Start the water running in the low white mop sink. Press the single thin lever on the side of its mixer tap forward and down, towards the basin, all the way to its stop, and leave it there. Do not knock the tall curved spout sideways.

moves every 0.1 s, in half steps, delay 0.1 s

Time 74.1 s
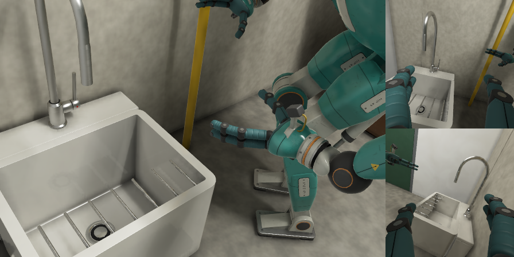C540 R533610510441506419423464553126t500425646i512574647m488574647e623561582 L540612402429507570569486571126t500575645i512426647m488426647e617543347

hold
R502504500 L500504500
R502514500e493508509 L502514500e494510497
R504528499500500498500e488518516 L504526501500500498500e493520495
R502538500e488528516 L504536499e493528495
R502544500e486534510 L500544500e490538497
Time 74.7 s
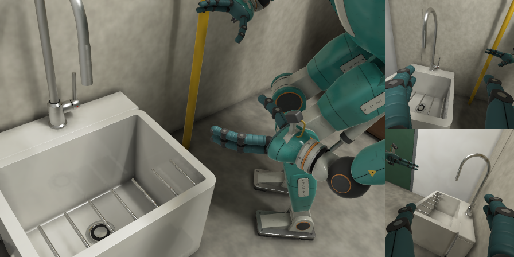C540 R534615510441507420423465553126t500425646i512574647m488574647e622565584 L540617402429507570569485571126t500575645i512426647m488426647e615548347

R500552500e485540506 L500552500e488546502
R500546500e487538506 L500546500e490542501
R500542500e489536507 L500542500e492538499
R500538500e493534507 L498538500e492536497
R498538500e493536505 L498538500e494536497
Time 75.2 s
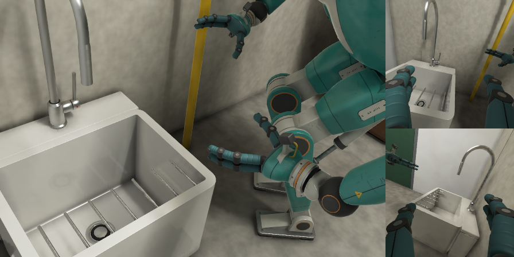C540 R534629510441507420423465553126t500425646i512574647m488574647e618575586 L540631402429507570569485571126t500575645i512426647m488426647e613559347

R498540500e493536505 L500540500e494536499
R500540500e491536505 L500542500e494538501
R500542500e491536505 L498542500e494538501
R498542500e491536505 L498540502e494538499
R498542500e492538503 L500542500e492538499
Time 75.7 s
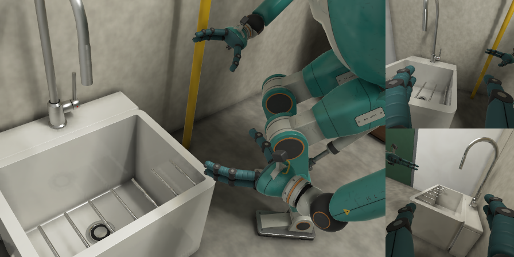C540 R534640510441507420423465553126t500425646i512574647m488574647e616585587 L540643402429507571569485571126t500575645i512426647m488426647e611570347

R500540500e493536505 L500540500e494538499
R500542500e491536505 L498542500e494540501
R498540502e491536505 L498540500e492538499
R498538502e491536507 L498540500e492536499
R500536500e491534509 L500536500e492534497
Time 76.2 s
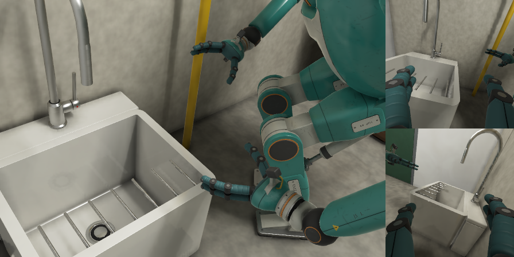C540 R533650510441507420423465553126t500425646i512574647m488574647e614595588 L540653402429507570569485571126t500575645i512426647m488426647e609580347

R500528500e492530511 L500528500500500502500e495530495
R498518500e492520511 L500518500e495520495
Re493508507 L498506500
R500500500
hold
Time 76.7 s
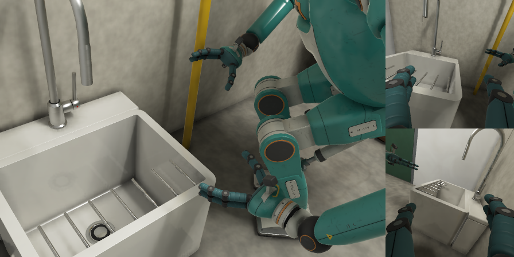C540 R533654510441506420423465554126t500425646i512574647m488574647e612600591 L539657402429507570569486571126t500575645i512426647m488426647e608584345

hold
hold
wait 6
L493500505496500499500t500495500i500505500m500505500
L484498510490502499500t500488500i500512500m500512500
L473494516482502496500t500488500i500512500m500512500
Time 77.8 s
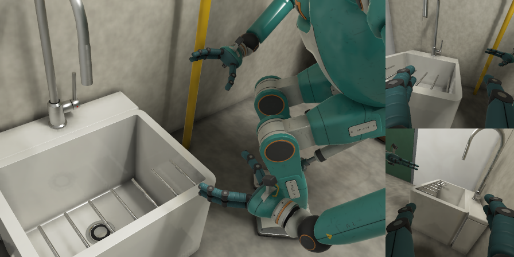C540 R533654510441506420423465554126t500425646i512574647m488574647e612600591 L538657403430509571570488571120t500569646i512432647m488432647e607584345

L465492521477504495500t500490500i500511500m500511500
L456490528472506496500t500493500i500504500m500504500
L447490531468508496500t500495500i500504500m500504500
L447488535465508493500t500496500i500504500m500504500
L447488535465510493500t500501500i500504500m500504500
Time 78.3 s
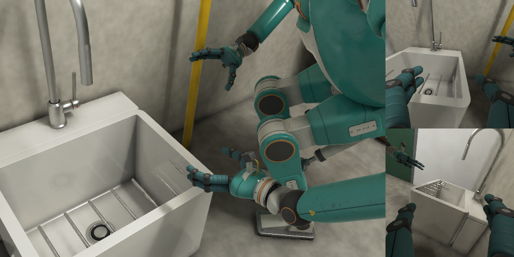C540 R533654510441506420423465554126t500425646i512574647m488574647e612600591 L525654411435532569573503568097t500557646i512443647m488443647e602579341

L447488535466512495500t500499500
L447490535466512495500t500500499
L449488535466514495500t500489500i500509500m500509500
L449488535466516495500t500498500i500503500m500503500
L449490535466516497500t500489500i500508500m500508500
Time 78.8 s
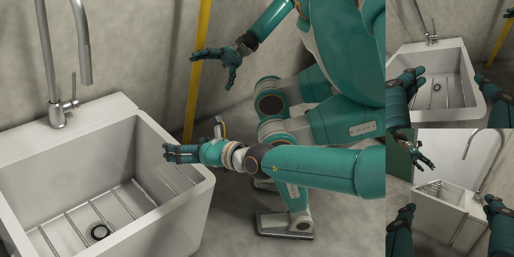C540 R533654510441506420423465554126t500425646i512574647m488574647e612600591 L513652420444553563581518556086t500552646i512449647m488449647e587578339

L449488535466516497500t500504500i500496500m500496500
L451488535466516497500
L451488535468518498500
L451488535468518498500
L451488535468518500500
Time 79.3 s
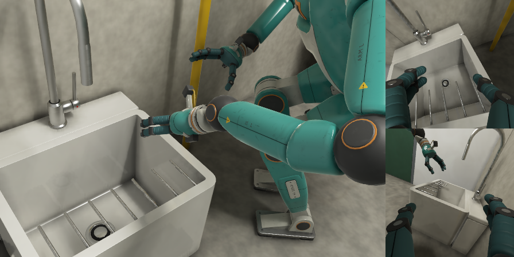C540 R533654510441507420423465554126t500425646i512574647m488574647e612600591 L499649429454572552588531535091t500555646i512447647m488447647e562577343

L452488538469520502500
L453488536469520502500
L452486538469520502500
L452486538469520502500e422502552
L452488538469520502500
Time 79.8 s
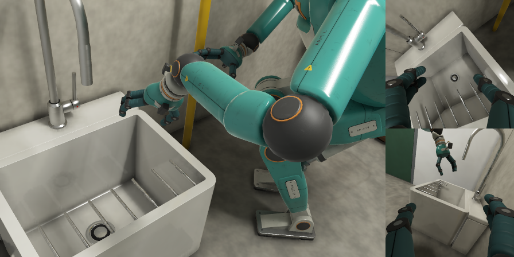C540 R533654510441507420423465554126t500425646i512574647m488574647e612600591 L486646439462585536592539507092t500555646i512446647m488446647e541579355

L452488538471520504500
L454486538471520504500
L452486538471522506500
L454488538471522506500
L454488538471520508500
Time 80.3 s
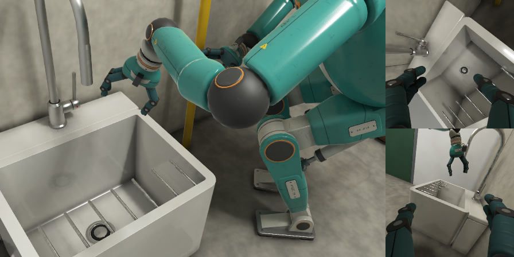C540 R533654510441507420423465554126t500425646i512574647m488574647e612600591 L473643448463591519589540477092t500555646i512446647m488446647e524579372

L454486538471520508500
L454488538471520508500
L454488538472520510500
L454488538472520512500
L454488538472520512500
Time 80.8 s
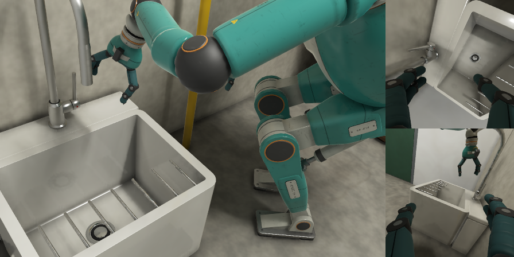C540 R533654510441507420423465554126t500425646i512574647m488574647e612600591 L460639458458591501579537450092t500555646i512446647m488446647e512577391

L457488536472520510500e472478569
L461488531476516511500
L468490526482514510500
L477494519487510506500
L482494516489508505500
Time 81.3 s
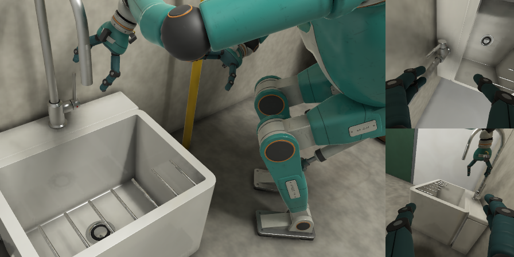C540 R533655510441507420423465554126t500425646i512574647m488574647e612600591 L449636467448585488566530431092t500555646i512446647m488446647e507573406

L493498509494504503500
hold
hold
hold
L489506505
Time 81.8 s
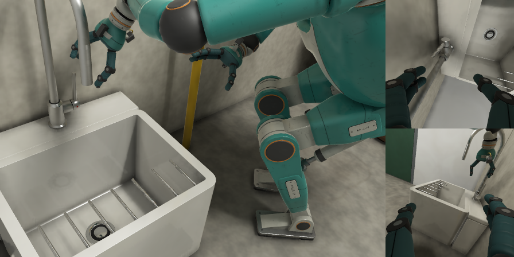C540 R533654510441506420423465554126t500425646i512574647m488574647e612600591 L448635468447584486564529429092t500555646i512446647m488446647e507572408

L480512511
L467522518
L460534523502502500500
L467546518
L480554511
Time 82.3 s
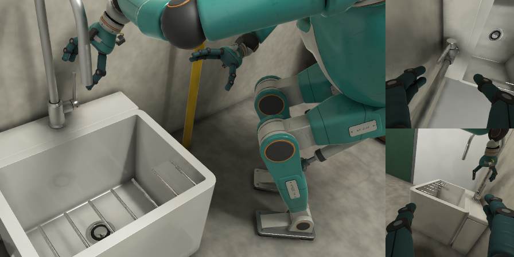C540 R533655510441507420423465554126t500425646i512574647m488574647e612600591 L440643472447584487564529429092t500555646i512446647m488446647e508575417

L491554505500502502500
L498548502
L503540496
L505532495
L510520487
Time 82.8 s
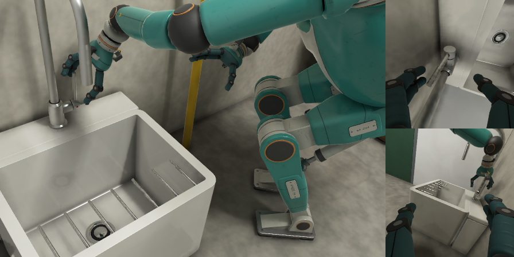C540 R533654510441507420423465554126t500425646i512574647m488574647e612600591 L439656472446583488563530428092t500555646i512446647m488446647e511581422

L517510480502500500500e498502467
L522508473507500505500e500504445
L524508471513500510500
L529516466514500512500
L529522464514500514500i500502500
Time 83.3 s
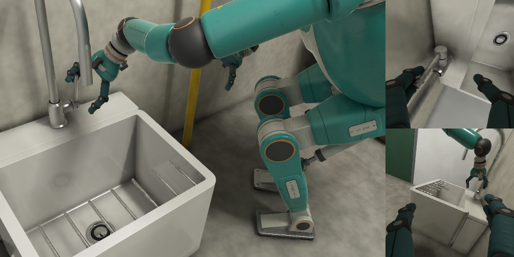C540 R533655510441507420423465554126t500425646i512574647m488574647e612600591 L445658465440580496560541431096t500555646i512442646m488443646e512583408

L529526466514500514500i500504500m500505500
L529530468514500512500i500506500
L524530471515500510500i500509501m500505501
L521530477511500510500i500511501m500504501
L517526482507500507500i500513502
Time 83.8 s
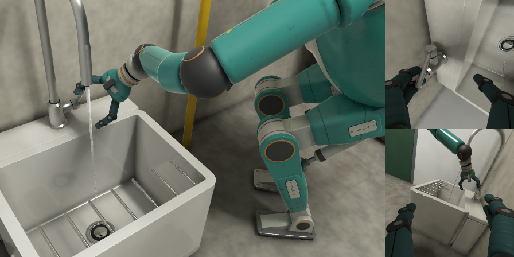C540 R533655510441506420423465554126t500425646i512574647m488574647e612600591 L450664460432573505555555437096t500555646i512438645m488447647e519590395

L512522486505500505500i500515501
Li500517502
L508514487500498500500i500519502
Li500521502m500506501
L508512487i500523502m500507501
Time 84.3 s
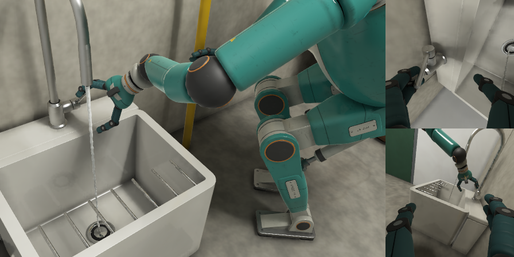C540 R533655510441506420423465554126t500425646i512574647m488574647e612600591 L451665460430571508553559439098t500555646i512437645m488443646e521591394

Lt500504499i500521502m500504501
L503506492i500522502
L500496498496500497500t500506500i500520504m500500502
L499478506494500497500e485482504
L501458508494498497500t500503500i500516503m500497501
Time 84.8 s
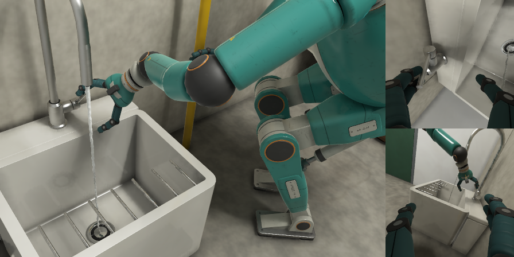C540 R533655510441506420423465554126t500425646i512574647m488574647e612600590 L451663461431572507553557437100t500561646i512446648m488443648e519590394

L513444508495498495500t500504500i500507502m500494499
L529440508t500502500i500500501m500495499
L542438506496500497500t500506500i500483499m500492499
L552440503494500497500t500501500i500485498m500498500e490476482
L559444500495500495500t500506500i500481497m500493500
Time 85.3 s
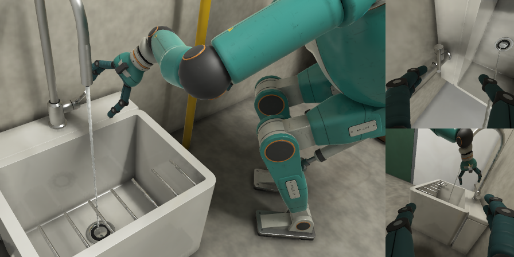C540 R533655510441506420423465554126t500425646i512574647m488574647e612600591 L460647462433574503555552435111t500567646i512442649m488435647e516583390

L565448499t500501500i500492498m500499500
L561452498498498498500t500505501i500489499m500492500
L553462497496498497500t500506500
L539476497
L525486497
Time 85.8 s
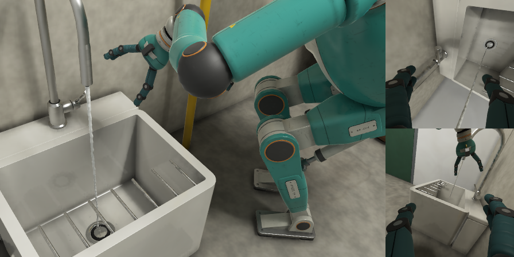C540 R533654510441506420423465554126t500425646i512574647m488574647e612600591 L475636461435576501557549434126t500575646i512426647m488426647e516581386

L510494499
L502498500e496492501
hold
hold
hold
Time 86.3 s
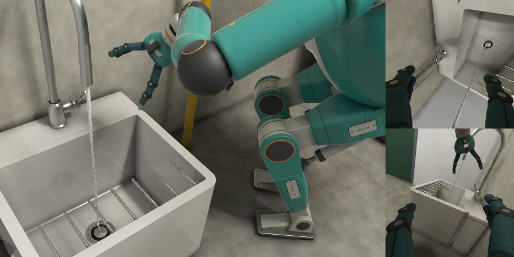C540 R533655510441507420423465554126t500425646i512574647m488574647e612600590 L476635461435576501557549435126t500575646i512426647m488426647e516580386

hold
hold
hold
hold
hold
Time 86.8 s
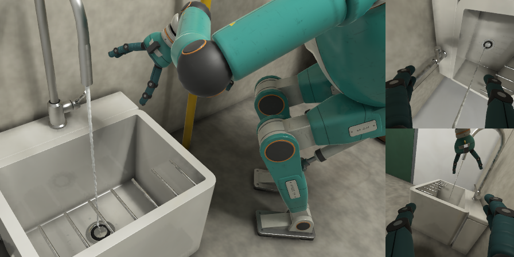C540 R533654510441506420423465554126t500425646i512574647m488574647e612600590 L476635461435576501557549434126t500575646i512426647m488426647e516580386

hold
hold
hold
hold
hold
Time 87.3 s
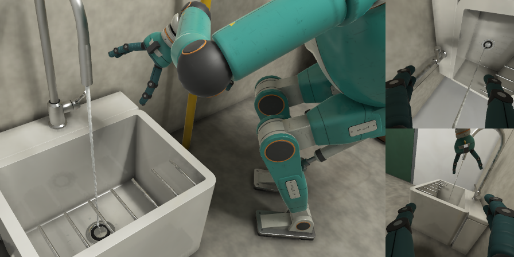C540 R533654510441506420423465554126t500425646i512574647m488574647e612600590 L476635461435576501557549434126t500575646i512426647m488426647e516580386

hold
hold
hold
hold
hold
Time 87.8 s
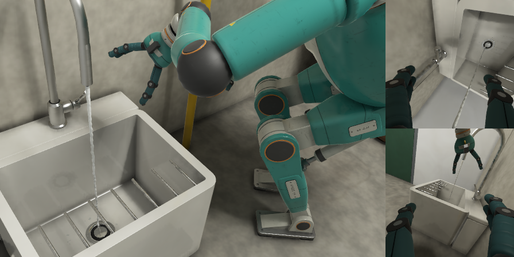C540 R533654510441506420423465554126t500425646i512574647m488574647e612600590 L476635461435576501557549434126t500575646i512426647m488426647e516580386

done
